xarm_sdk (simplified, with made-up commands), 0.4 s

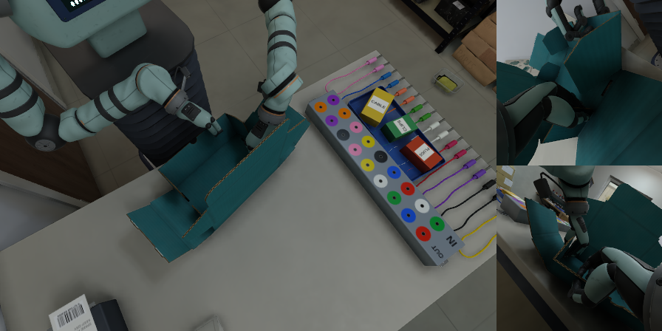R 330 43 46, 34 24 -91, 93 7 37, 0, tips 14 27 89, 17 42 87, 5 36 58. L 445 97 25, 26 6 -96, -4 100 5, 0, tips 13 -34 104, 17 -43 104, 7 -43 105. Base. Camera 638 -114 697, -26 22 -94, 66 75 0
right.set_servo_cartesian([329.8, 42.6, 46.1, 158.1, -11.6, 98.9])
right.set_gripper_position(0)
right.move_thumb(13.7, 27.4, 89.3)
right.move_index(16.8, 41.6, 87.0)
right.move_middle(5.3, 36.2, 57.6)
left.set_servo_cartesian([444.7, 97.2, 24.6, 177.1, 15.2, -178.7])
left.set_gripper_position(0)
left.move_thumb(12.7, -33.8, 104.2)
left.move_index(17.2, -43.4, 104.2)
left.move_middle(6.9, -43.0, 105.2)
base.move(0.0, 0.0, 0.0)

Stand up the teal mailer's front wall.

right.set_servo_cartesian([350.0, 44.1, 50.3, 170.5, -17.1, 96.3])
right.set_gripper_position(100)
right.move_thumb(14.7, 23.4, 91.3)
right.move_index(14.6, 54.4, 92.5)
right.move_middle(5.2, 36.3, 62.2)
left.set_servo_cartesian([443.9, 98.0, 19.5, 176.9, 14.7, -178.8])
left.move_thumb(19.7, -65.7, 86.2)
left.move_index(16.4, -26.4, 94.6)
left.move_middle(3.9, -31.9, 99.2)
